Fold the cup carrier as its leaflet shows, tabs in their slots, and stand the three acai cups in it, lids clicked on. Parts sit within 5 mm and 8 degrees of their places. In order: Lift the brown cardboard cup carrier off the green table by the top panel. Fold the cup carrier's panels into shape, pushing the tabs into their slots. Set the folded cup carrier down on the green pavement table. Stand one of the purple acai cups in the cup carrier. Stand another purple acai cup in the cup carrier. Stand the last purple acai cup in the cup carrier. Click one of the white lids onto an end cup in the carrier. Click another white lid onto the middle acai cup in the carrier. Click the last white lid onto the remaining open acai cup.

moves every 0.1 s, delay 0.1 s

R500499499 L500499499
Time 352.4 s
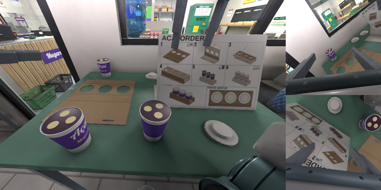C536 R543515342500600500407500464128e613481307 L421510325543520588579538452128e346566254 E479536

L500498499
R501496499e499497501 L500496499e500498500
R501492499e499493501 L501492499e500494500
R501488499e499489501 L501488499e500490500
R500485499e499485501 L501484499e500486500
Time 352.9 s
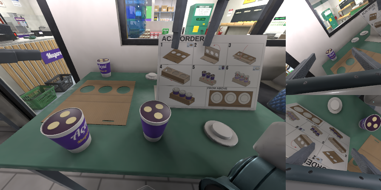C536 R543515342500600500407500464128e613481307 L421509325543520588579538452128e346566253 E479536

R500481499e499481501 L501481499e500483501
R500477499e499478501 L500477499e501479501
R501474499e499476501 L500474498e501476502
R501470499e498475501 L500470499e501473502
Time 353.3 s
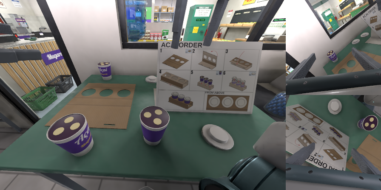C536 R543515342500600500407500464128e613481307 L421509325543520588579538452128e347566254 E479536

R501470499e497474501 L501470499e501472502
R500473499e498475501 L501473499e500475501
R500474499e498476501 L501474499e500476501
R500476499e499477502 L500476499e500478500
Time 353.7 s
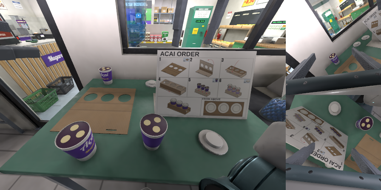C536 R543514342500600500407500464128e612481306 L421508325543520588579538452128e347565254 E479536

R500476499e499476502 L500476499e500478500
R500476499e500476501 L500476499e500478500
R501475499e499475501 L501474499e500476501
R501475498e500476501 L501475499e500477500
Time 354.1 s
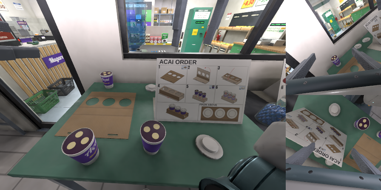C536 R543514342500600500407500464128e612481307 L421508325543520588579538452128e347565254 E479536

R501474498e499475501 L501474499e500476501
R500475499e499476501 L500475499e500477500
R500476499e499476502 L500475498e500478501
R500475499e499475502 L500474498e500477501
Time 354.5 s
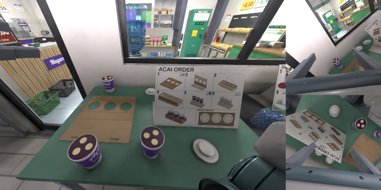C536 R543514342500600500407500464128e612481306 L421508325543520588579538452128e347564254 E479536

R501473499e499474501 L501473499e500475501
R501473499e499474501 L501473499e500475500
R501474499e499475501 L501474499e500476500
R500475499e499476502 L501475499e500477500
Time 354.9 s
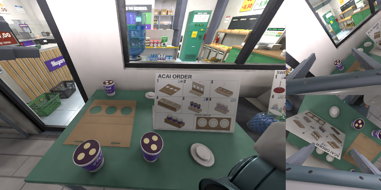C536 R543514342500600500407500464128e612481306 L421508325543520588579538452128e347564254 E479536

R500476499e499476502 L500476499e500478500
R500474499e499475501 L500474499e500476501
R501474499e499475501 L500474498e500476501
R501474498e499475501 L501474498e500477501
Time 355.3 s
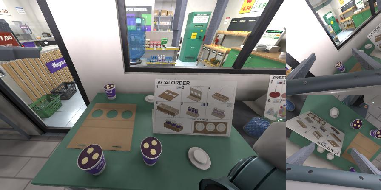C536 R543514342500600500407500464128e612481306 L421508325543520588579538452128e347565254 E479536

R501474498e499475501 L501474499e500476501
R500475499e499475501 L501474499e500476501
R500476499e499475502 L501475499e500477500
R500475499e499475502 L501475499e500477500
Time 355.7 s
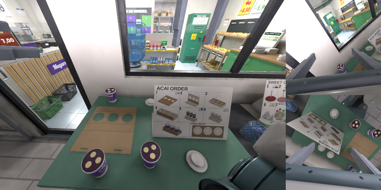C536 R543514342500600500407500464128e612481306 L421508325543520588579538452128e347564254 E479536

R501474499e499475502 L500474499e500476500
R501473499e499475501 L500473499e500476501
R501474499e499475501 L500474498e500476501
R500474498e499475501 L501474498e500477501
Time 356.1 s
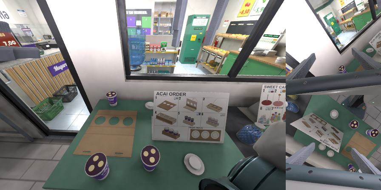C536 R543514342500600500407500464128e613481306 L421508325543520588579538452128e347565254 E479536

R500474498e498475501 L501474499e500476501
R500475499e498476501 L501475499e500477501
R501476499e499477502 L500476499e500478500
R501476499e499476502 L500475498e500478500
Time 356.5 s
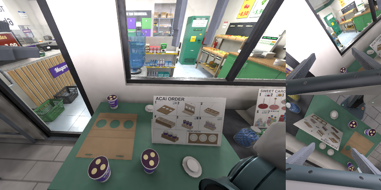C536 R543514342500600500407500464128e612481306 L421508325543520588579538452128e347564254 E479536

R501475499e499475502 L501474498e500477501
R500474499e499475501 L501474499e501476501
R500474498e499475501 L501474499e500477501
R500476498e499476501 L500476499e500478500
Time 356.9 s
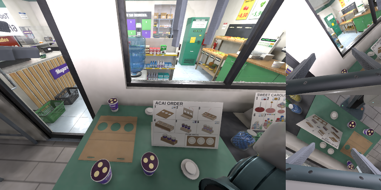C536 R543514342500600500407500464128e613481306 L421508325543520588579538452128e347565254 E479536

R501479498e500477502 L500478498e500480499
R501482499e501479502 L501482498e500484498
R501486499e501483502 L501486499e500488499
R501490499e499489502 L501490499e500492500
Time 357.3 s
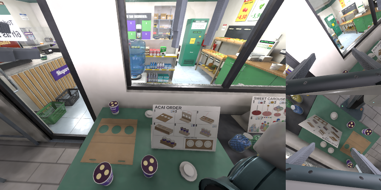C536 R543515342500600500407500464128e613481306 L421509325543520588579538452128e347565253 E479536

hold
hold
hold
B499501499
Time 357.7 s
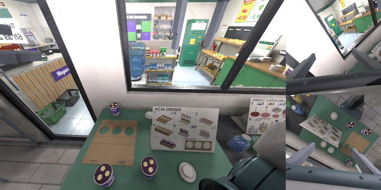C536 R543516342500600500407500464128e613481306 L421510325543520588579538452128e347566253 E479536

B496505492
B491513481
B486521470
B481529459
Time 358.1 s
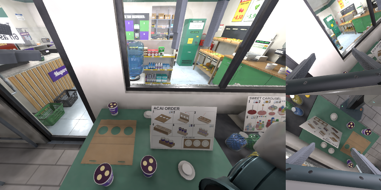C536 R543516342500600499407499464128e613481305 L421510325543520588579538452128e346566252 E479536

B477536449
B473542441
B470546434
B468550429
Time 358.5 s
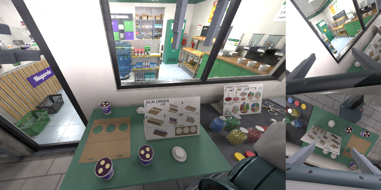C536 R543515342500600500407499464128e613481306 L421509324543520588579538452128e346566253 E479536

B467553425
B467554423
B467554424
B468552427
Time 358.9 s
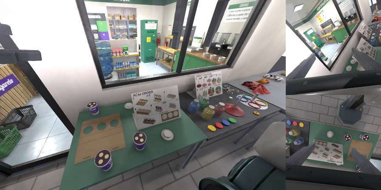C536 R543516342499600500407499464128e613481307 L421509325543520588579538452128e346566253 E479536

B470549430
B472544436
B475539444
B478532453
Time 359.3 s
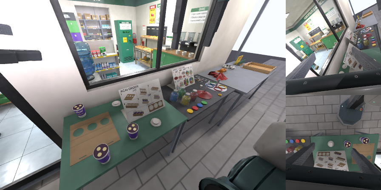C536 R543515343500600500407500464128e613481307 L421509325543520588579538452128e347566254 E479536

B483525463
B488518474
B493510485
hold
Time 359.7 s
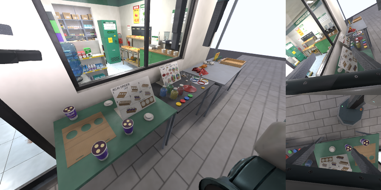C536 R543515343500600500407500464128e613481308 L421509325543520588579538452128e347566254 E479536

hold
hold
hold
hold
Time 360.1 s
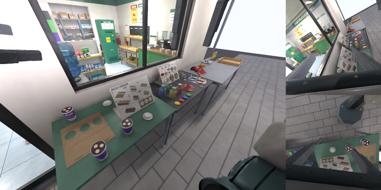C536 R543516342500600500407500464128e613481306 L421510325543520588579538452128e346566253 E479536

hold
hold
hold
hold
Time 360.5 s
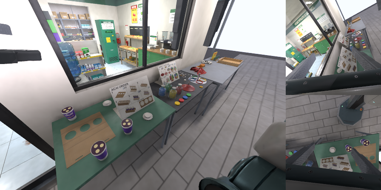C536 R543515342500600500407500464128e613481307 L421509325543520588579538453128e347566253 E479536

hold
hold
hold
E507502
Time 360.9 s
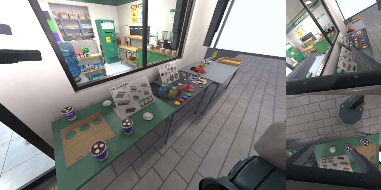C536 R543515342500600500407500464128e613481306 L421509325543520588579538452128e347566253 E479536

E529510
E561521
E593532
E614539
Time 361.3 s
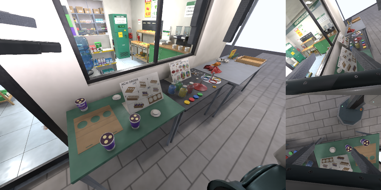C539 R560514335500600500402500478128e624480289 L437508337556520580571538441128e352565278 E488539

E618540
E604536
E574525
hold
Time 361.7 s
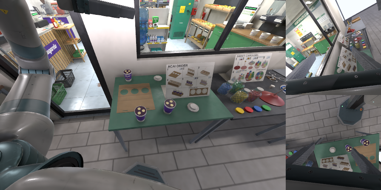C548 R603511297500600500404500526128e637477227 L494505357587520545535538414128e392562344 E516549

hold
hold
hold
hold
hold
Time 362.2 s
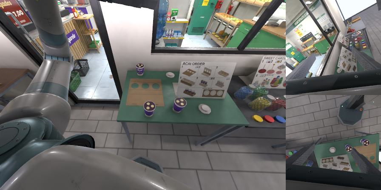C550 R608511288500600500407500536128e636477215 L506505357591520536527538411128e403561354 E521550

hold
R499504499498503501460e504504508 L499507503499498501460
R498510499496507501460e507508513 L498516508497496503460
R497517499493512502460 L498525513496494505460
R496522499491516503460 L498531516495492506466
R495525499490518505460 L497536518494491507500
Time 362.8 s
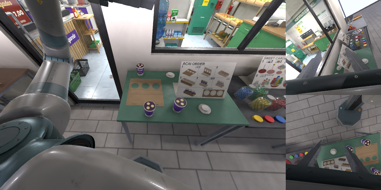C550 R608514288498600496409500542083e638478218 L506509360589523539529536411083e402563354 E521550

R494526499490519505475e510512517 L496539519493490507500
R494526499489519506500 L495540519493490508500
R495527499489519506500 L496541520493489508500
R495527500489519506500 L496540520492489507500
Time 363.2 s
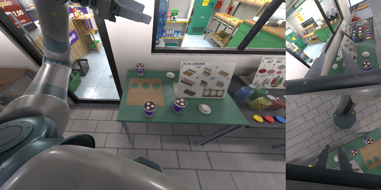C550 R606523288490598484422502562028e641482222 L505523367581534547537532413058e399566352 E521550

R494527500490520506500e510515512 L496541520492489507500
R493526500490520506500e514519512 L495540520492489507500
R493526500490519507500 L495540519492489507500
R493526500490519507500 L495540519492489506500
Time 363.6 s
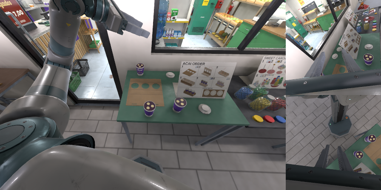C550 R604533289478594475439507579028e644487226 L503538375571546553546527415058e399569351 E521550

R493526501490519507500e513521507 L495540518492489506500
R493526501490519508500e515526507 L495540518492489506500
R493526502490519508500e515526505 L495540518491489506500
R493526502490519508500e515526503 L496540517491489505500
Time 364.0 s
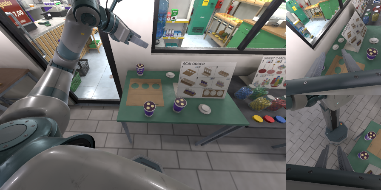C550 R602543289463588470458513590028e649495228 L501553382560557557555522420058e400573351 E521550

R493526502490519508500e516530502 L496540516491489505500
R492526502490519509500e516530499 L495540515491489505500
R492526503491519509500e516533498 L495540515492489505500
R493525503491519509500e516534496 L495539515492488504500
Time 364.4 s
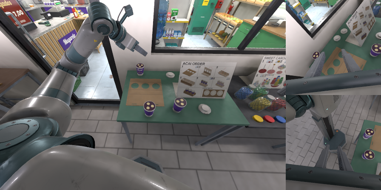C550 R599553290447579469479523595028e655505228 L500568389548567557565516425058e402577351 E521550

R493525504491519510500e515535494 L495541514491488504500
R492525504491518510500e514536492 L496540514491488504500
R492525504491518511500e512534491 L495540513491489504500
R493525505492518511500 L496540513491489504500
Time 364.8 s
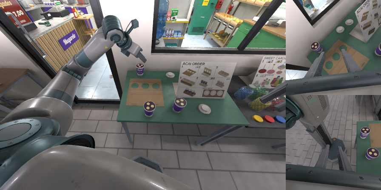C550 R597562292431568475498533594028e660517226 L499583395536575555574512434058e406582351 E521550

R493524505492519511500 L495539512491489503500
R493524505492518511500e509533485 L495540512491488503500
R492524506492518512500 L496539511491488503500e510508501
R493524507493518513500 L496539512492489503500e507501502
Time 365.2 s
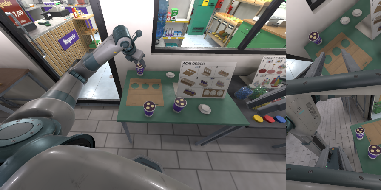C550 R594572294418556485514544589028e664528220 L497598400526583550582508444058e409587351 E521550

R493524507493518513500 L496539512492489502500e506503501
R493525508493518513500 L495539512491489502500
R492528508494518513500 L495539511491488502500
R492529509494517514500e503529486 L496539511491488502500
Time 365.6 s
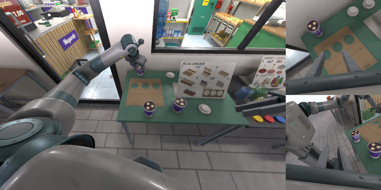C550 R592581297409540500524555580028e666538214 L496613404516589543589505455058e412589351 E521550

R493529509495517514500 L496539511491488501500
R494529510495517515500 L496539511491489501500
R494529510496517515500 L497539510491489501500
R493528510496517515500 L497538510491488501500
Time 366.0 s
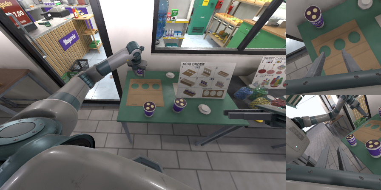C550 R590593301405524517529566570028e666549209 L495628409509594534595502469058e417594351 E521550

R493527511497517515500 L497538511492488501500
R494527511497516516500 L496537511492489501500
R494527511498516517500 L497535510492490501500
R494528510499516517500 L497531508493490500500
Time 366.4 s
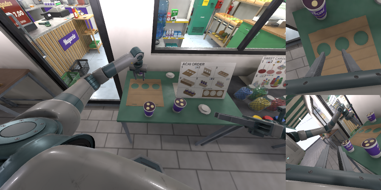C550 R587603305407506536528574560028e666557208 L494643413503597523598501483058e423598351 E521550

R495528510500516516500 L498526507494491500500
R496525509500514514500 L498520505496493500500
R496521507500512512500e497525515 L499515504497495500500
R497515505501508509500 L498511503498497500500
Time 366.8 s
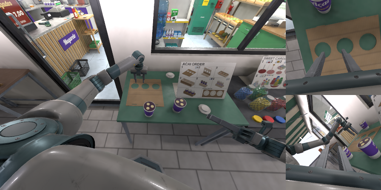C550 R586613309416489553523580555028e665567211 L494653416501599515600500494058e429600351 E521550

R498510504501506506500 L498508502498498500500
L499504501
R499501500
hold
